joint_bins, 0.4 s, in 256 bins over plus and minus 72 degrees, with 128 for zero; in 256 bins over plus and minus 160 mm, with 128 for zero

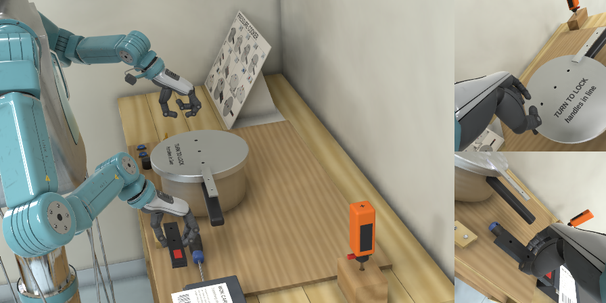R joints -7 47 -44 126 -8 -70 70, 286 -227 107, -3 1 -100, 99 -13 -3, 26, tips 15 27 124, 20 68 125, 4 68 125. L joints 30 41 -50 119 27 -71 37, 423 149 215, 0 0 -100, -93 37 0, 9, tips 17 -30 106, 18 -64 108, 6 -43 74. Torso joints 478. Base. Camera 34 -1503 994, 26 85 -46, 94 -33 -7

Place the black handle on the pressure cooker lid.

151 119 134 139 154 96 114 31 128 128 128 128 128 128 128 128 128 128 128 128 128 128 128 128 25 128 128 128 128 128 128 128 128 128 128 128 128 128
